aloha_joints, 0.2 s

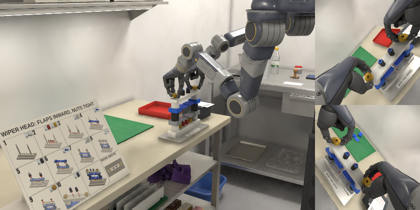R joints 48 83 -107 100 53 -47 47, 519 -143 1090, -1 -1 -100, 93 36 -2, 22, tips 16 29 124, 24 65 125, 6 66 125, -10 41 58, -21 41 53. L joints -39 27 23 97 -8 -84 -5, 519 37 1091, 0 -1 -100, -96 29 0, 22, tips 14 -27 124, 24 -65 126, 6 -64 125, -10 -41 57, -22 -41 52. Torso joints 783. Base. Camera -316 1422 1509, 54 -80 -28, -83 -56 0
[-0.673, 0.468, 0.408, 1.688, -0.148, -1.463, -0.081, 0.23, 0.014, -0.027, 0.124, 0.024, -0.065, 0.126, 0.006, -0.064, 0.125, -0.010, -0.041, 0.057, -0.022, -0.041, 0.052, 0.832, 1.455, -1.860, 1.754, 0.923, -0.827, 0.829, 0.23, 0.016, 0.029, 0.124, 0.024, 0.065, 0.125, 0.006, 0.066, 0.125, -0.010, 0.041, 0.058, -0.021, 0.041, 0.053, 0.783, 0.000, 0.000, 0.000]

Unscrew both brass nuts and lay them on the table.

[-0.768, 0.483, 0.420, 1.673, -0.366, -1.472, 0.212, 0.08, 0.017, -0.042, 0.120, 0.023, -0.057, 0.123, 0.006, -0.057, 0.123, -0.010, -0.041, 0.057, -0.021, -0.041, 0.051, 0.862, 1.509, -1.897, 1.684, 1.252, -0.637, 0.349, 0.07, 0.015, 0.041, 0.121, 0.023, 0.059, 0.123, 0.006, 0.059, 0.123, -0.010, 0.041, 0.057, -0.021, 0.042, 0.051, 0.783, 0.000, 0.000, 0.000]
